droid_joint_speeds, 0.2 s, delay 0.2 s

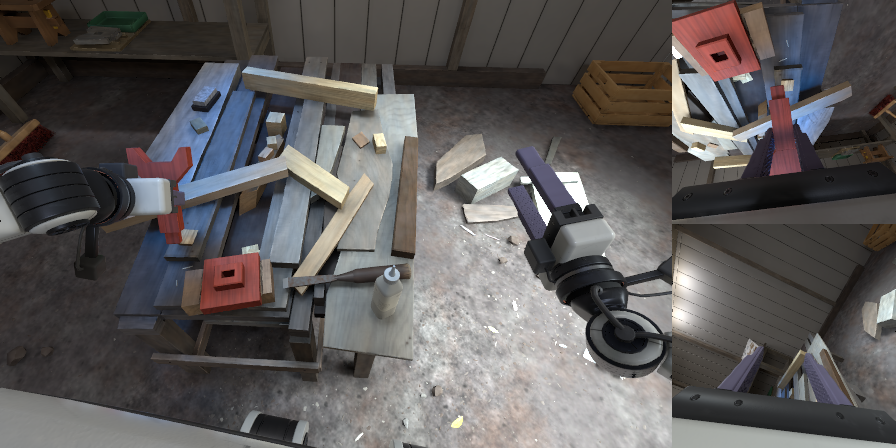R joints 70 62 -114 121 -50 -60 17, 559 -211 693, 97 23 0, 7 -27 -96, 75. L joints 20 74 -35 131 30 -74 69, 475 377 620, 64 20 -74, -25 97 5, 33. Torso joints 82. Base. Head 10 52. Camera 144 13 1044, 61 11 -79, 17 -99 0

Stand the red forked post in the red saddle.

[0.00, 0.00, 0.00, 0.00, 0.00, 0.00, 0.00, 0.42, -0.20, -0.63, -0.37, -0.01, -1.48, -0.24, 0.29, 1.00, 0.000, 0.000, 0.000, 0.00, 0.00, 0.00]
